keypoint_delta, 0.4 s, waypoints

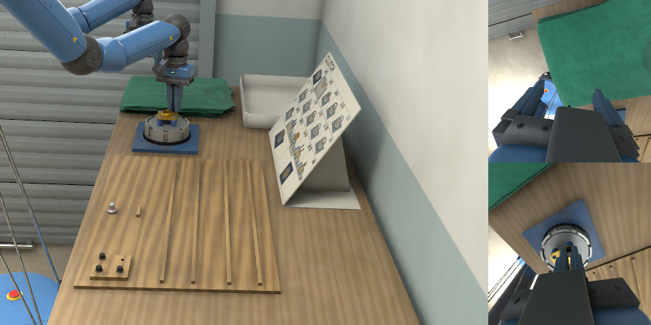R -150 677 1644, 0 100 0, 97 0 -25, 9. L -279 640 1919, 0 100 0, 94 0 -35, 94. Base. Camera 777, 3 46 89, 100 -7 0

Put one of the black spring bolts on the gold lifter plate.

R500499500520501512481501490 L500501500502499499502500499 B500501500
